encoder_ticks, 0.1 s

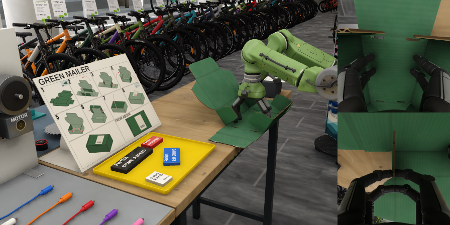R joints -14 2 24 92 140 105 70, 598 -105 913, 53 0 -85, 1 100 0, 0, tips 18 -8 130, 18 6 131, -18 5 129, -18 -5 130. L joints -18 4 41 62 130 135 -33, 514 55 857, 0 0 -100, 100 -1 0, 84, tips 18 50 147, 18 -49 146, -18 -50 146, -18 48 146. Torso joints 735. Base. Camera 106 1263 1341, 51 -80 -34, -85 -52 -4
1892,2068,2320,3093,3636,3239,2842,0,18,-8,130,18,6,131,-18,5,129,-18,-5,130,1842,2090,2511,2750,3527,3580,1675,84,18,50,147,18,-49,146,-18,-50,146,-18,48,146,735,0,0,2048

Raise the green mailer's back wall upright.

1882,2021,2312,3135,3648,3203,2867,0,18,5,121,18,-14,114,-18,-15,115,-18,15,115,1844,2091,2488,2756,3546,3551,1701,68,18,50,146,18,-44,148,-18,-50,146,-18,56,147,734,0,0,2048
